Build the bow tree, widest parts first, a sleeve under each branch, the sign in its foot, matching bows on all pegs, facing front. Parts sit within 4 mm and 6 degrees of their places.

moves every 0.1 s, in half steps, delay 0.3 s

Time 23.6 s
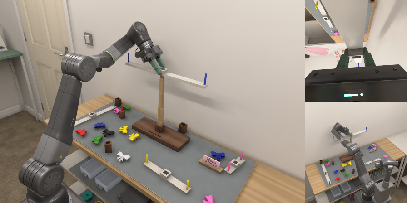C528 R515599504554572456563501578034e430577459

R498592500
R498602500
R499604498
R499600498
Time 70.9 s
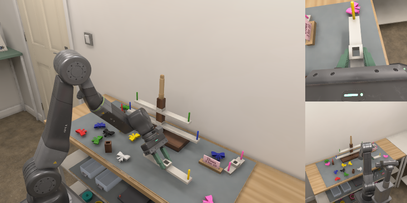C528 R519669429551572454433500426034e429563425

R496378571
R496382580500498498500
R495386585500498498500
R493394591500498500500
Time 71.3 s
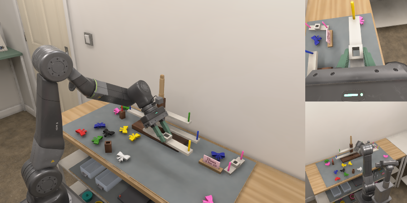C528 R519641442552572454434499425034e420561423

R496400598500498500500
R496408604
R495414610500498498500
R494426614500496498500
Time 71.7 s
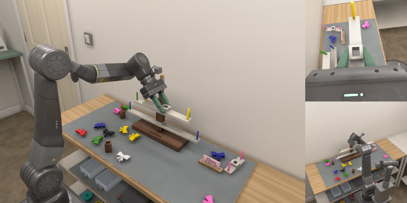C528 R518620458552572455435500424034e419561426

R493438616
R495458608498498500500
R495478592
R498496565
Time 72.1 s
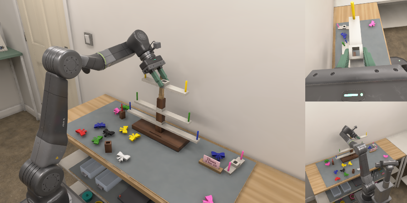C528 R516601485553572456436500423034e426569445

R499506537
R498510516
hold
R500500498
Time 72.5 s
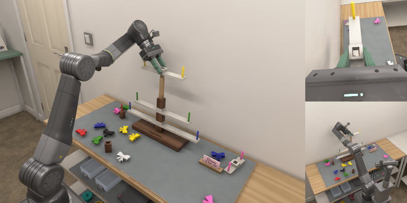C528 R516597503553572456437499423034e431578459

hold
hold
hold
hold
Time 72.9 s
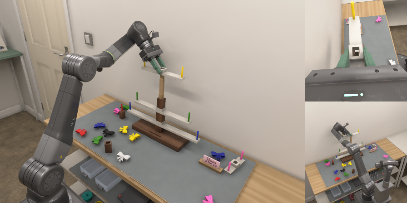C528 R516598504554572456437500423034e431578460

R499498496
hold
R499498496
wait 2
R499500498502498500500
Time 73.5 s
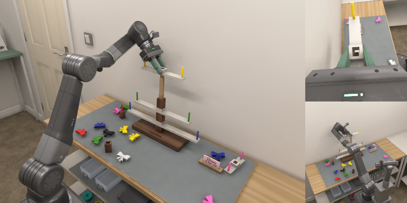C528 R516598504554572456437500423034e431578459

R499502498
R499506498
R498514500
R499528498
R499540498
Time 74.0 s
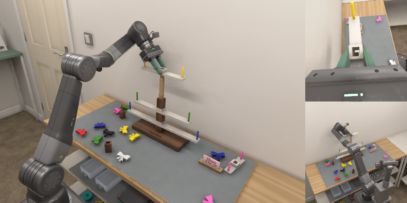C528 R516599504554572457437500422034e430577458

R499552498
R499562498
R499562498
R499558498
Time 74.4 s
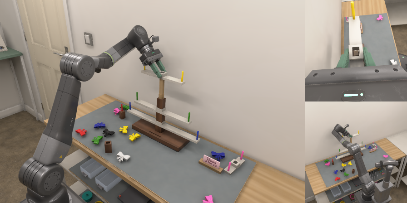C528 R516604504554572456437500422034e430576457

R498552500
R498548500
R499542498
R499536498
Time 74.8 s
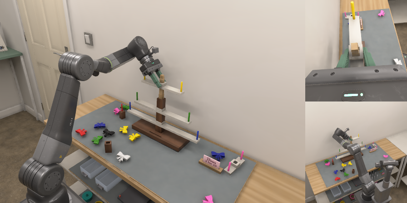C528 R516618504554572456437500422034e429575456

R499530498
R499524498
R499514498
R499508498
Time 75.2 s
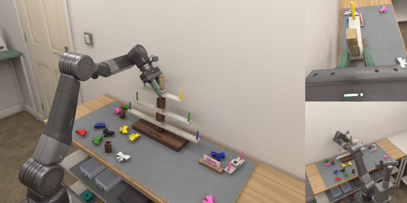C528 R516627504554572457437500422034e429576457

hold
hold
R499500498500500500510
hold
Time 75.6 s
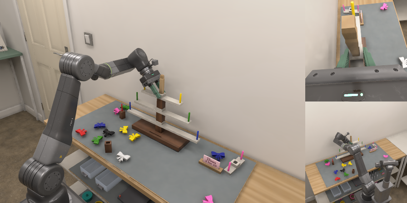C528 R516631504554572457437500422034e429576457

hold
hold
hold
hold
R490488506
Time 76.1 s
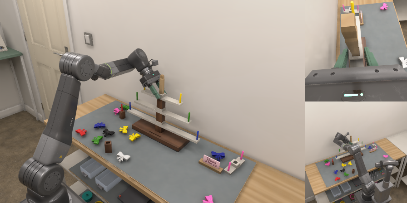C528 R516631504554572457437500422044e429576457

R483476512
R475468516
R468466513500502500500
R452476496503506503500
R434490475507512504500
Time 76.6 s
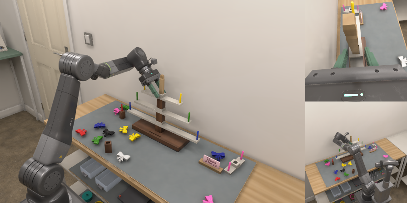C528 R513628505554572457437500422044e428576458

R412510455511522505500
R397528441515530508500
R392548438518536511500
R392562436520540511500
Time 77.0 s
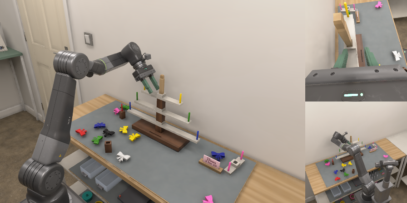C528 R502625503550575456432501426044e421571452

R396576439519542513500
R398584439521544514500
R403592442521542514500
R410596446520540511500
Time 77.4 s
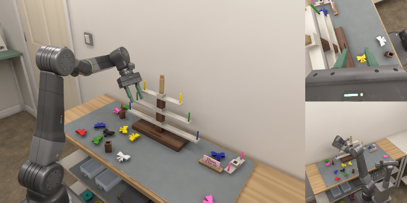C528 R479636490533583455415505447044e413564440

R421596455516534510500
R432590460512528509500
R448580468509518506500
R464566479507512504500
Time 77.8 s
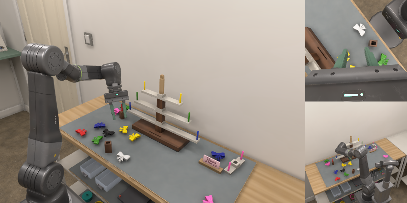C528 R460656479513591461403503475044e409561431

R479546486
R489528493502502500500
R495512497
R499504498
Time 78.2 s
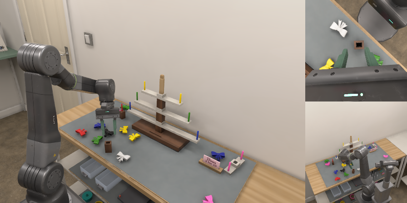C528 R450671473505594465401500487044e409561431

hold
hold
hold
hold
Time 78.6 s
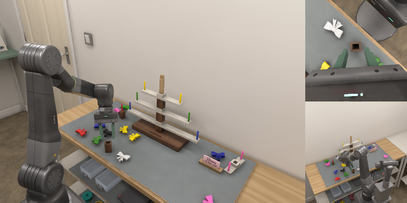C528 R449675472504594466401500488044e409561432

R500500500
R500500502
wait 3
R502514492500502500500
R501530486500504500500
R502540484500504500500
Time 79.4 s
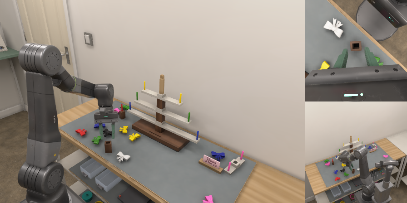C528 R449675473504594466401500488044e409561432

R502542484
R501532486
R500520492
R499508496
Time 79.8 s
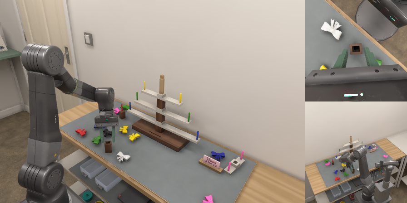C528 R449680471504594466401500490044e410562435

hold
hold
R500498500500500500480
hold
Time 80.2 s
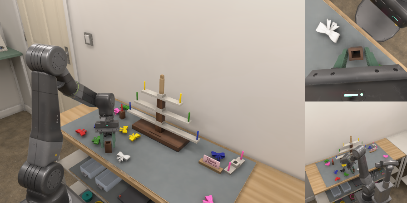C528 R449685469504594466401500490044e411563437

hold
R499500498
R499498498
R500486498
